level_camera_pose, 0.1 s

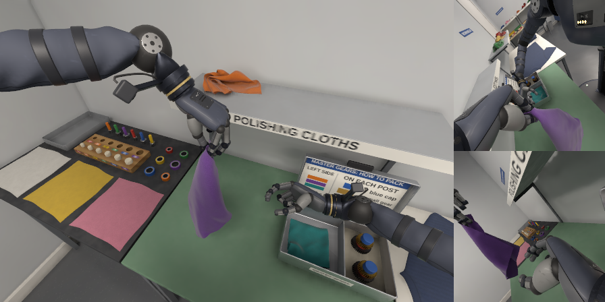R 133 491 308, -92 18 -35, -35 0 94, 35, tips 15 22 124, 24 72 125, 6 72 125, -10 40 66, -21 39 60. L -36 299 317, 0 100 0, -95 0 31, 0, tips 14 -41 125, 23 -48 125, 6 -52 126, -10 -43 56, -22 -42 51. Head 0 43. Camera 721, 0 68 73, 100 0 0
R533623327408518465465500594035t500500500i500500500m500500500r500500500l500500500 L491575329500600500405500531000t500500500i500500500m500500500r500500500l500500500 E500500

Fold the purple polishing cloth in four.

Ri500500499r500500499l500499499 L491575330500600499406500533000t504469485i496514494m498517490
